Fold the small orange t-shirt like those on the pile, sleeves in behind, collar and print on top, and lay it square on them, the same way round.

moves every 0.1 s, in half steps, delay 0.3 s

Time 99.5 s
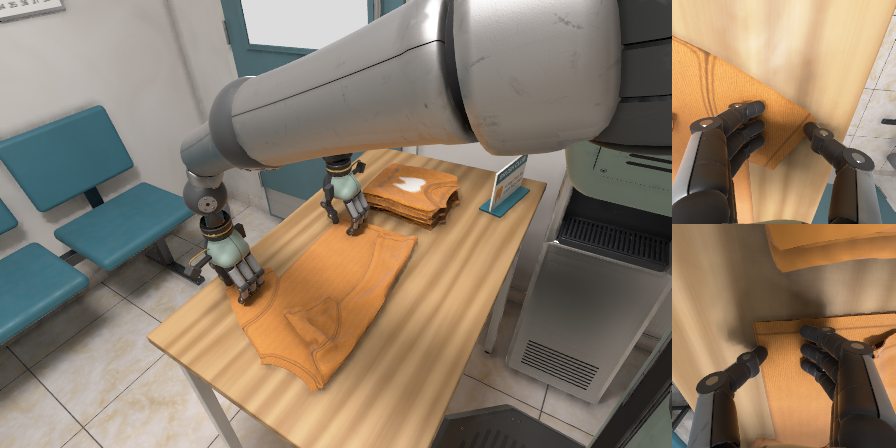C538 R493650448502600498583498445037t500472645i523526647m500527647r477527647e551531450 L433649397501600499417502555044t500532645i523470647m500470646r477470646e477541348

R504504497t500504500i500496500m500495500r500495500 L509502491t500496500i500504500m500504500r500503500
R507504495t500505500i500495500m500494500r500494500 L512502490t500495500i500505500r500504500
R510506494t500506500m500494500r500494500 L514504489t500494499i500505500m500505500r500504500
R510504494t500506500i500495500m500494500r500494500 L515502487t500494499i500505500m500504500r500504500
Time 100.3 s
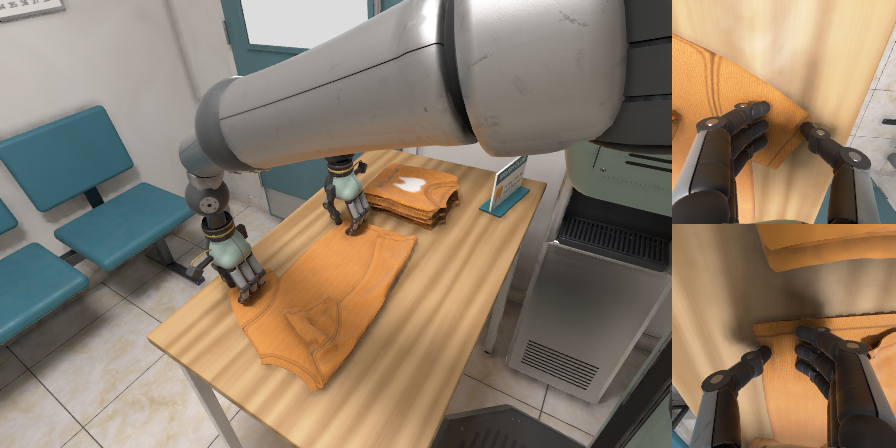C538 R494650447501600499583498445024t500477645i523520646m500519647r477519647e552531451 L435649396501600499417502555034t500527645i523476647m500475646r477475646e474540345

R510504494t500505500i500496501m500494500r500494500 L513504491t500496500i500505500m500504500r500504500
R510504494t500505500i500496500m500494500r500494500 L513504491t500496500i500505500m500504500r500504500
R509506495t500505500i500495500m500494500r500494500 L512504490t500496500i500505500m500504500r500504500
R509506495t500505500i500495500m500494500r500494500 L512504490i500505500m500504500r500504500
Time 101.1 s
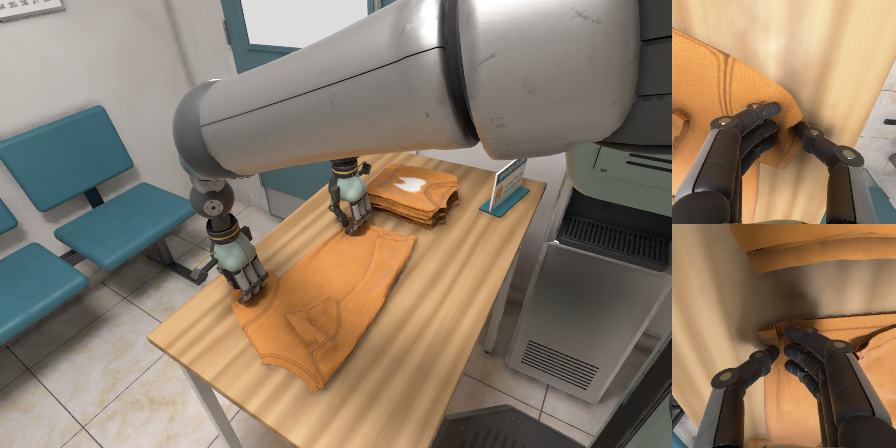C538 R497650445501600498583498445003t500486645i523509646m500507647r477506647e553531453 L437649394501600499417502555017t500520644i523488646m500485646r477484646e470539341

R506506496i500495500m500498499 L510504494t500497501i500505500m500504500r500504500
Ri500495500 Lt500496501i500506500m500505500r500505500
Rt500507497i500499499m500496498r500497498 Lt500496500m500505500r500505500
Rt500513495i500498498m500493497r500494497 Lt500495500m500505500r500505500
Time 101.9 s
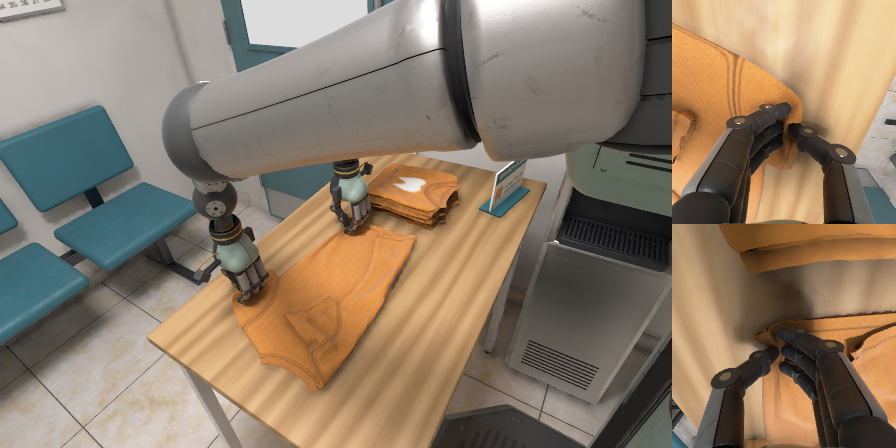C538 R498650445501600498583498445001t500486645i523501645m500504647r477499645e554530453 L439649393502600499417502555002t500513645i523499647m500494647r477494647e469538338

L503506495t500485494i500507497m500508496r500505497
Lt500483493i500508496m500510496r500507497
Lr500505498
hold
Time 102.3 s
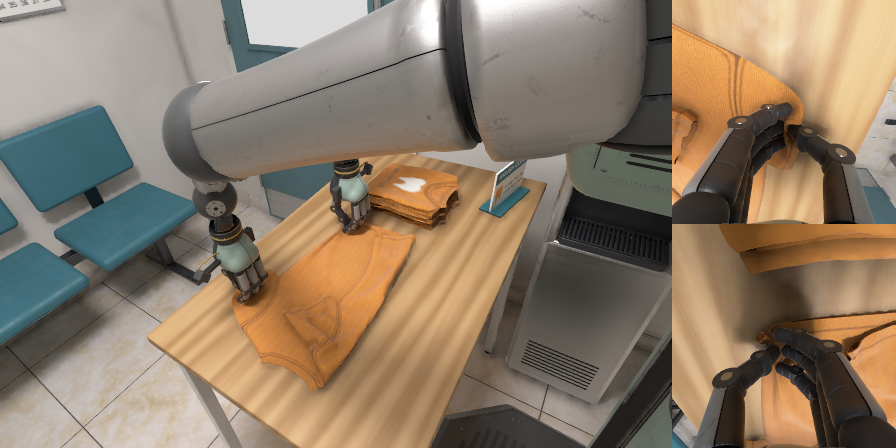C538 R497650445501600498583498445000t500486645i523498644m500505647r477495644e554531453 L439649393502600499417502555001t500513645i523501646m500494647r477498646e469538338

Li500502499
hold
L505500494500500500500
R505504498 L507492495501502503500
R505502498502502501500 L505484494m500512495
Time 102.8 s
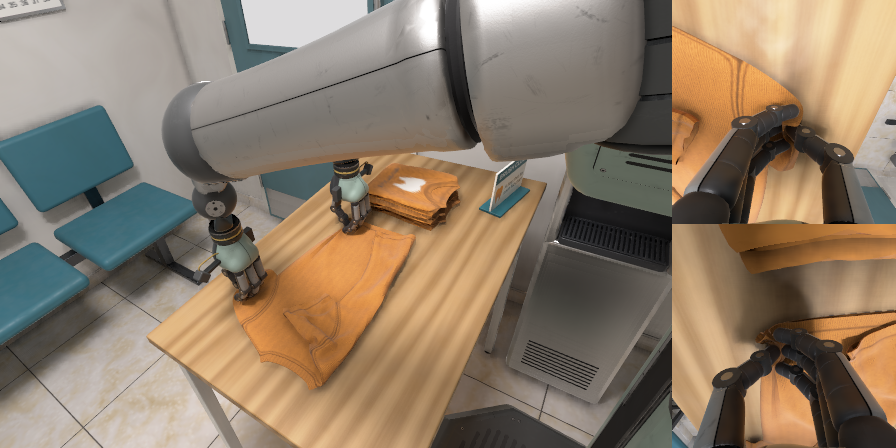C538 R497650445501600498583498445000t500486645i523498644m500505647r477495644e554530453 L439649393502600499417502555000t500511645i523507643m500493648r477503644e469538338

R506500496 L507476495503500504500
R506498496 L507474495
R506496496502500501500 L510474494503500504500
R505496498m500488495 L512472493505500504500m500514494
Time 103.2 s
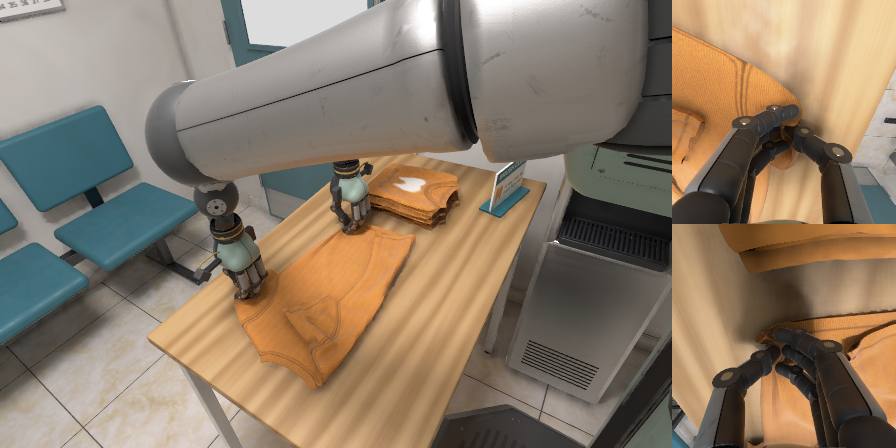C538 R498650445501600499583499444000t500487645i523498644m500505647r477495644e554530454 L439647392500600499417501556000t500509644i523507643m500491649r477503644e466537335

R504494500504500502500 L512472493505500504500
R504494497503500504500 L514472489504500506500
R504494497502500505500m500486494 L518470486505500507500
R505492498504500506500i500499500 L522470486507500508500
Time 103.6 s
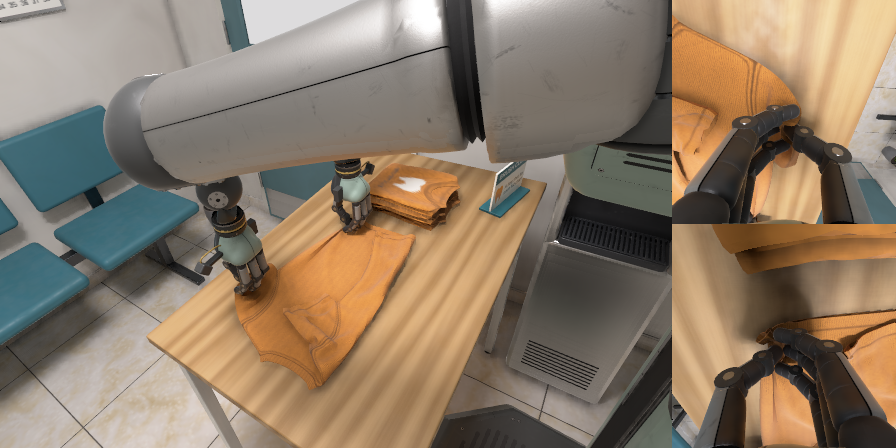C538 R498649445500600500583500444000t500490644i523498644m500507649r477494644e555530454 L441641391497600502417496556000t500509644i523507643m500491649r477503644e462533329

R506492496504500506500 L523472485506500510500
R505494498505500507500 L527474482506500510500
R505494498505500507500 L528476483506500510500
R506494496505500507500 L529480481507500512500
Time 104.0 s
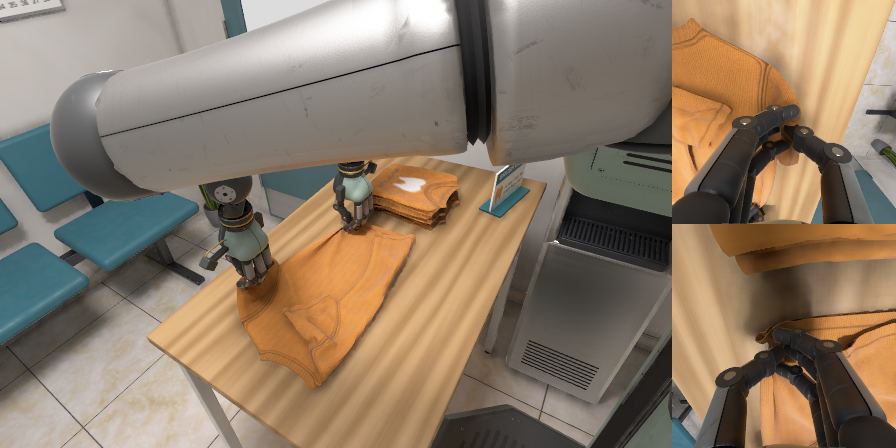C538 R499648444497600503583504444000t500492643i523497644m500508649r477494643e557529456 L445635389491599506418489556000t500509644i523507643m500491649r477503644e458530320

R506496496505500507500i500499500m500487494 L530482479509500513500
R506496496505500507500t500507497 L531484477509500513500
R507496495505500509500 L533486478511500514500
R507496495506500510500m500490494r500504500 L536490477511500514500
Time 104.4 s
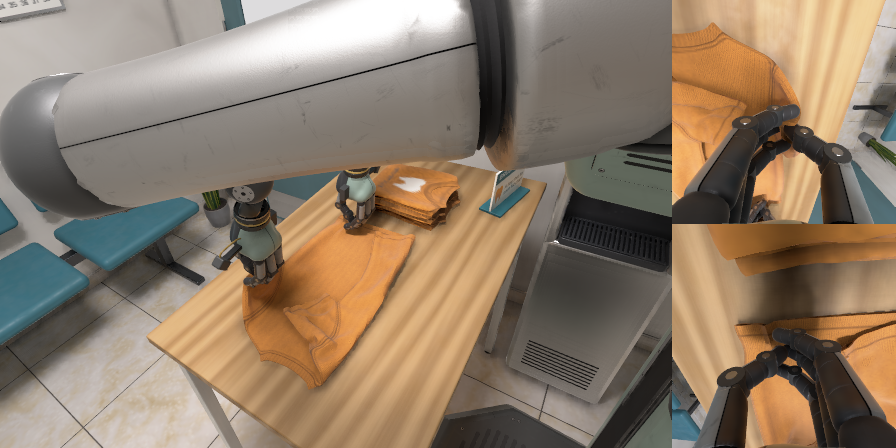C538 R499647444491599507582511445000t500495642i523497644m500506649r477493643e559528459 L451631385482598512419479555000t500508644i523507643m500491649r477503644e456527312

R508498497506500510500 L534492476510500516500
R506498496505500509500t500507497 L533498478510500516500
R509500495505500509500t500503499i500502501m500491496r500503502 L535504479511500514500e503510488
R509500495506500510500t500496502i500505502m500495498r500506503 L533510478511500514500
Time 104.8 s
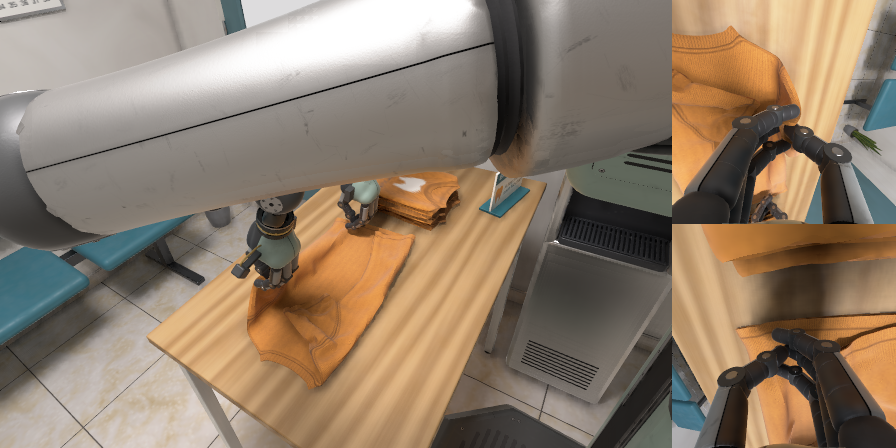C538 R500646443485598511582519445000t500496641i523496644m500507649r477494643e562527461 L458628380472594519422466553000t500508644i523507643m500491649r477503644e455527304

R507500495506500510500t500494502i500506502m500496498 L531512477510498516500
R507500495507500508500 L531514477510498516500
R507500495505500507500 L531514482509500513500
R506500496505500509500t500501499i500499499m500491497r500495499 L528516483509500513500
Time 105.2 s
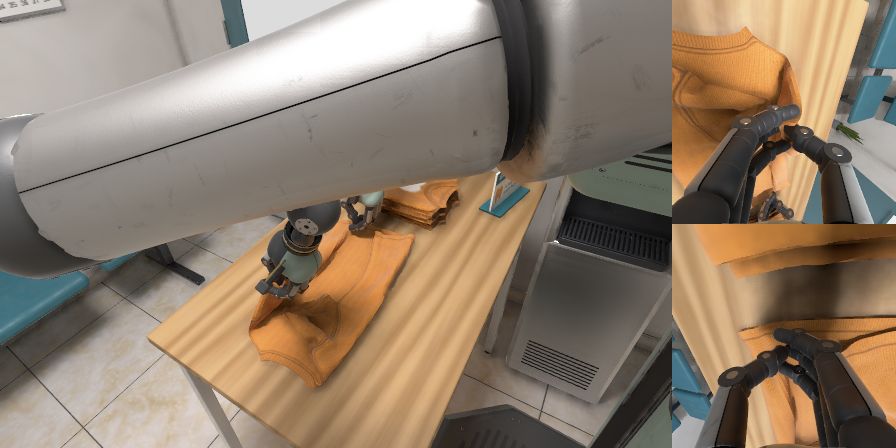C538 R501646443478596515580527446000t500495642i523499645m500508648r477499645e565527463 L464630375461588527427453549000t500508644i523507643m500491649r477503644e455530300

R507500499505500509500t500508496i500495498m500488496r500492498 L526518484509500513500
R508502497505500507500t500511495i500494497m500487495r500491497 L526520484507500512500
R504502495505500507500i500495498 L525520485508500511500
R504502495505500507500t500510496r500498499e512514503 L522520486508502511500
